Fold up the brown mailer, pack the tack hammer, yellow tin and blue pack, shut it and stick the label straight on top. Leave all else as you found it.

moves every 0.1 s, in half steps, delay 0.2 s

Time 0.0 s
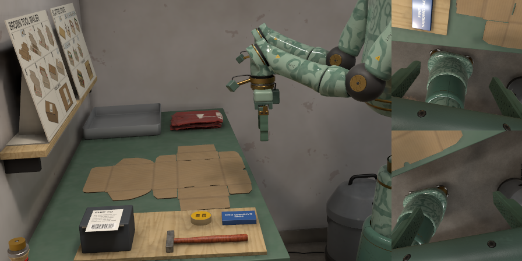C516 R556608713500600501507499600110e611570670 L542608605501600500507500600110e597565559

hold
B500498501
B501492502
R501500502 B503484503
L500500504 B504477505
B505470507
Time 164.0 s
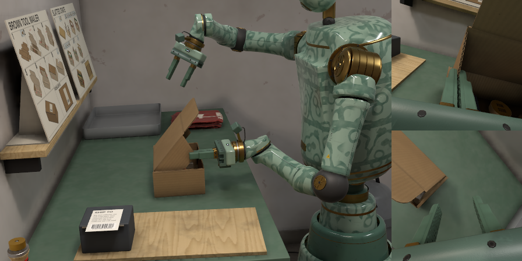C516 R476588701454587486417462541054e536561769 L488630631400501491491498600002e581636574

R496508406521474492500
R497510401519474493504
R497512401519474493500
R498510402519474493504
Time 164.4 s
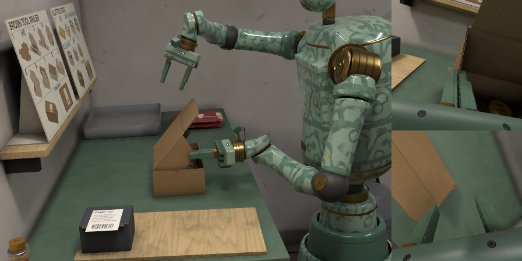C516 R474589681462592491408464517062e524556749 L488630631400501491491498600002e581636574

R499512400521474492500
R499510423515480493500
R501504464506490499500
hold
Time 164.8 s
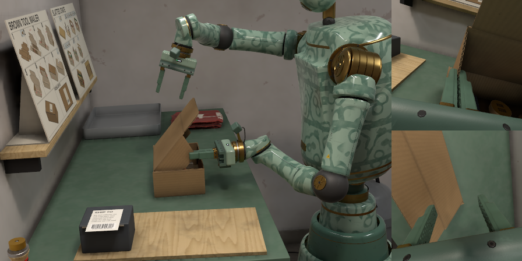C516 R474592661469595498405469495066e519554727 L488630630400501491491498600002e581636574

R499498503
hold
hold
R517514489
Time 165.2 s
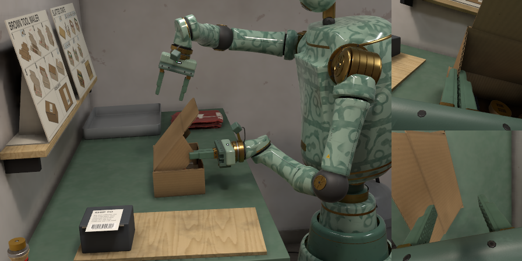C516 R474592661469595498405469494066e519554726 L488630631400501491491498600002e581636574

R533530482
R541534482500498500500
R539530487
R537528496499498503500
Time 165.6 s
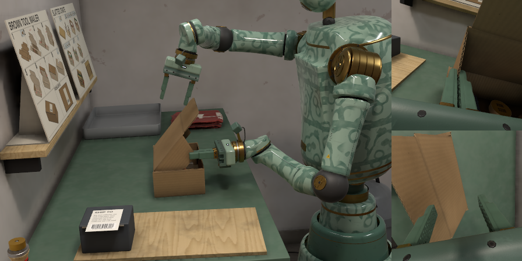C516 R479597658469595498405469493066e518556726 L488630630400501491491498600002e581636574

R533530500500500504500
R529532501500500504500
R524536501499500506500
R515542502
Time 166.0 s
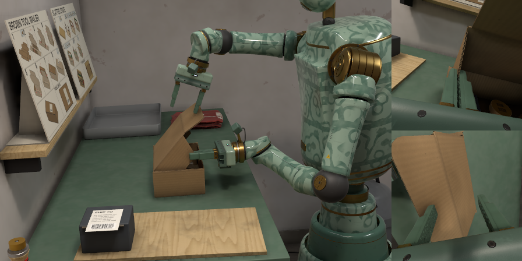C516 R486603657465594498407465493065e518558729 L489631631400501491491498600002e582636574

R507546500499500503500
R500548500500500504500
R493548500500500507500
R486544500499500506500
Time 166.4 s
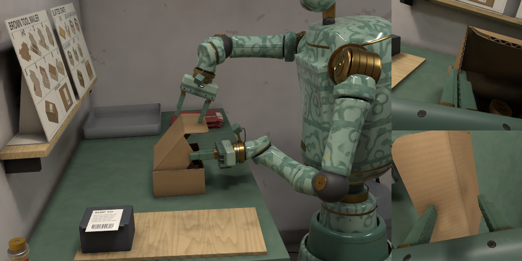C516 R488611657462593497408462493065e518562730 L488631630400501491491498600002e582636574

R483536499
R493518500501500490500
R506498501503500479500
R507490503502500485500
